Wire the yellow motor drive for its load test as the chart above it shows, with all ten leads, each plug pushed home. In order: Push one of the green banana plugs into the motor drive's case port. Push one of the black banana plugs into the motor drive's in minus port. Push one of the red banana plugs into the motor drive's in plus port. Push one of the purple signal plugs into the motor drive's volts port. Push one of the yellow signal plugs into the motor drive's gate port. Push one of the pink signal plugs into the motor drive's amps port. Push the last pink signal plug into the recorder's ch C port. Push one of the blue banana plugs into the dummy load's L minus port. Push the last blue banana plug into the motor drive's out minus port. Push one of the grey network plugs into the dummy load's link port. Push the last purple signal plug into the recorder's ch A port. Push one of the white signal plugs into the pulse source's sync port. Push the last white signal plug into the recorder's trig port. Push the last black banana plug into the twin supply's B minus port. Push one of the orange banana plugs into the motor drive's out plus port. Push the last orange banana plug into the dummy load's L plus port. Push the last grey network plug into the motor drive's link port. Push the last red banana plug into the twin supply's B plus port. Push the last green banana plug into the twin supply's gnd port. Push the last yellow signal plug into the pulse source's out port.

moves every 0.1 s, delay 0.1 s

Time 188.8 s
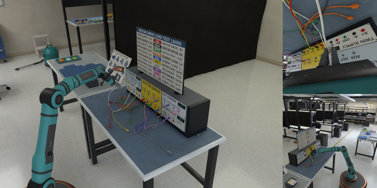C527 R451724718569570516478500597010

R546480445501494500500
R549490443500494500500
R550494442500494499500
R550497442500494499500
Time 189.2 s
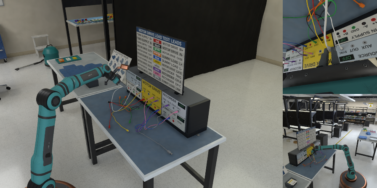C527 R464716702568570521471500596010

R550497442500494499500
R550498442500494500500
R550498442500494500500
R550498442501493500500
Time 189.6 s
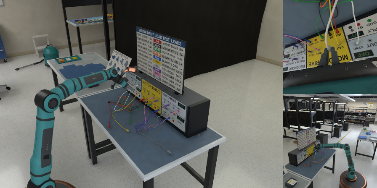C527 R479716686567570525465500594010

R550499442501493499500
R549499442500494499500
R549498441500494499500
R549498442500494499500
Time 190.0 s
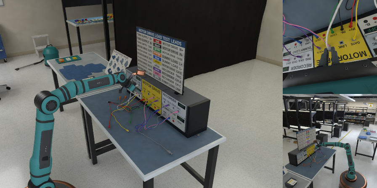C527 R495716669565570530458500591010

R550499442500494499500
R549502442500494499500
R549506445500494500500
R548511456500495500500
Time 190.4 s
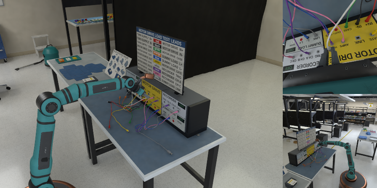C527 R508716654563570534453500588010

R546515470500496500500
R541518488
R535516502
R528511509
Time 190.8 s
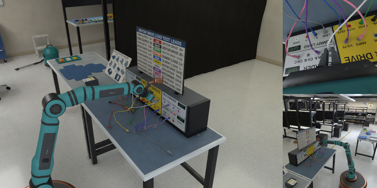C527 R525721641561570537448500585010

R522506512
R517502510
R513500509
R512499508
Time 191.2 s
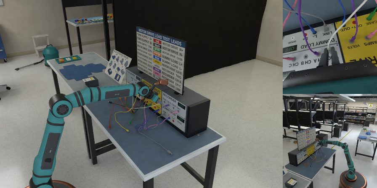C527 R533724644561570537448500585010

R510499507
R507498505
hold
hold
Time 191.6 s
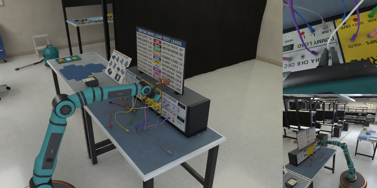C527 R536724646560571537448500585011

R503498501501500498500
hold
hold
hold
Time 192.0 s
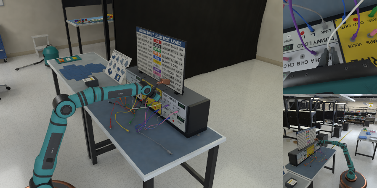C527 R536724646560571537447500585011

hold
R503498501
R506499503
R508499504
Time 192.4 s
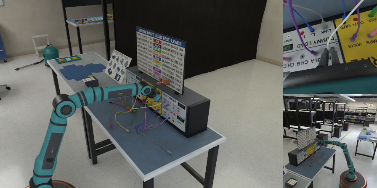C527 R536724646560571538447500585011

R509499504
hold
hold
hold
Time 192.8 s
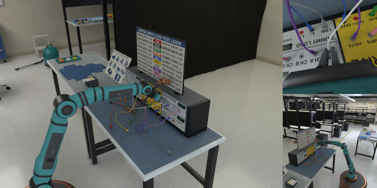C527 R537724646560571538447499585011

hold
hold
R503499500
R501499499500500498515
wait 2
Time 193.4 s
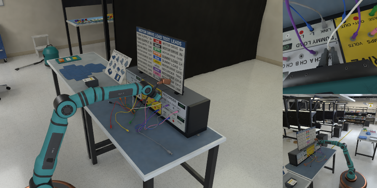C527 R537724647560571538447499585011

R497496499
R496494498
R489487495
R479479491500499500500
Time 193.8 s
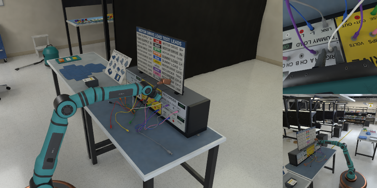C527 R538724646561570538447500585026

R463471494500495500500
R450470501500489501500
R445480516499483502500
R446492529499477502500
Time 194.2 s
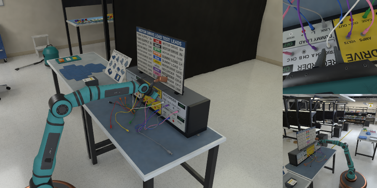C527 R529717644559570540444500583026

R449501539499474502500
R450503543499473502500
R449501545498472502500
R449500545498472502500
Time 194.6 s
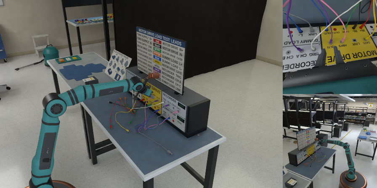C527 R515716652549571550428500570026

R449500545498472502500
R449500544498472502500
R449500544498471502500
R449500543498471502500
